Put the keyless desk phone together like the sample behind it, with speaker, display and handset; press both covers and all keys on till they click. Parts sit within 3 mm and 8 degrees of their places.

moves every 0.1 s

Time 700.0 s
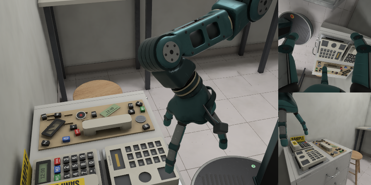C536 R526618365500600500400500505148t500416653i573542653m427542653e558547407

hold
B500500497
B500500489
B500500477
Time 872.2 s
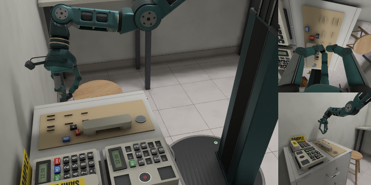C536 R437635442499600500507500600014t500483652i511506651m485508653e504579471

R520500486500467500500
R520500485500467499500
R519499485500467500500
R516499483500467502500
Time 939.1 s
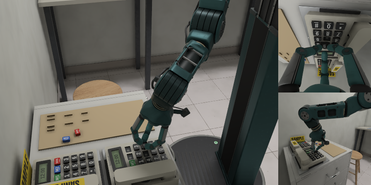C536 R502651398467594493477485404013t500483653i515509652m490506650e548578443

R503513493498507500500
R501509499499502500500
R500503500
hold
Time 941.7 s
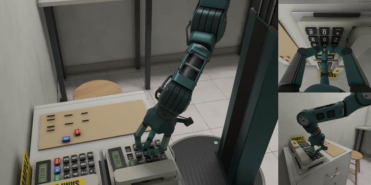C536 R503656398464593494475484405010t500487653i513507652m489506653e547576439

R500501500t500505500i496498500m505497500
R500503500t500505500i496498500m505497500
R500504500t500505500i496498500m505497499
R500504500t500505500i496498500m504498499
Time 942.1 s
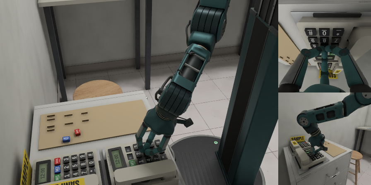C536 R503657398464593494475484405000t500493653i509505653m493504654e547575439

R500505500i496498500
R501507501i495497500
R501508501t500505497i495497497m508495496
R501509501
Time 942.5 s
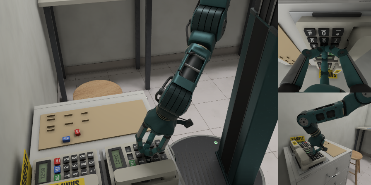C536 R503657397463593494475484405000t500494653i507504653m493504654e547575438

Ri495497497
Rt500506498m508495496
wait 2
R501501501t500505498
R500491500499500499500t500499499i499500499m503498497
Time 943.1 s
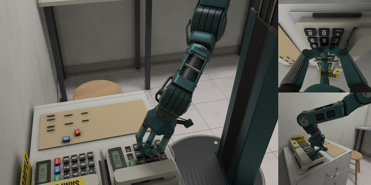C536 R503657397463593494475484405000t500494653i508504653m493504654e547575438

R494475495496500501500t500489499i508504499m493504498
R488462490492501503500t500483499i513508499m486508498
R480459486487504504500t500485500i513507501m486508500
R472460482483506505500t500491500i508505501
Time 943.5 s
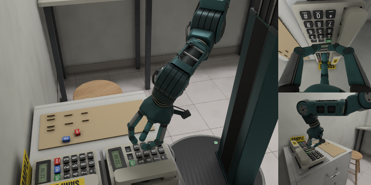C536 R498643393460590484473472408025t500478652i518510652m483510652e548578443

R466462485482511505500
R462464492482516503500
R460468501482520501500
R461473509482524498500
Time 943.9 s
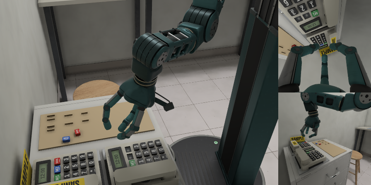C536 R481627389450582471456447427033t500475652i521512653m478512653e542578446

R464480515483526495500
R468488519485527493500
R472495522488527491500
R475500524489527490500
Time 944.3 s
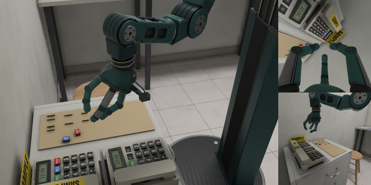C536 R468621396446580473431440460033t500475652i521512653m478512653e533576450

R478504527490527488500
R481506530491527486500
R484507532493526485500
R486507532494526485500
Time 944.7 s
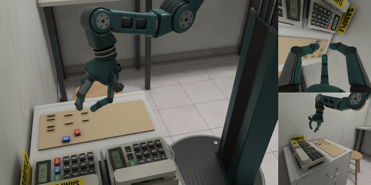C536 R459623411454587483411455506033t500475652i521512653m478512653e525574456

R486507531494526485500
R485507529493526486500
R480505524491526489500
R476503517491525493500
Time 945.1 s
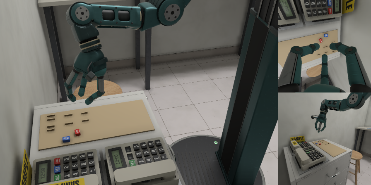C536 R452626424468594488415476546033t500475652i521512653m478512653e517570462

R480505511493519497500
R488509506496512499500
R495507503
hold
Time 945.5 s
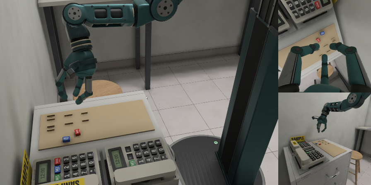C536 R446629427468594488425483564033t500475652i521512653m478512653e514568465

R500500499500500500500
hold
R500500500
R500501500
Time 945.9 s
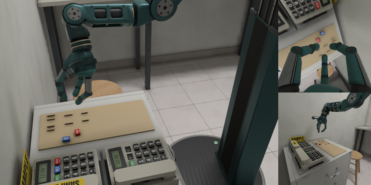C536 R446629427468594488425483565033t500475652i521512653m478512653e514568465

R500504500e501505500
R500510500e501511500
R500517500e501518500
R500523500e501522500
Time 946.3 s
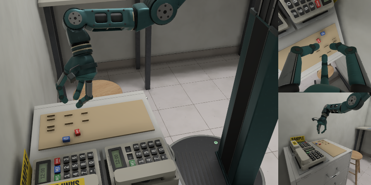C536 R446633427468594488425483564033t500475652i521512653m478512653e514573465

R500528500e501523500
R500527500e500522500
R500522500e500522500
R500521500e501522500
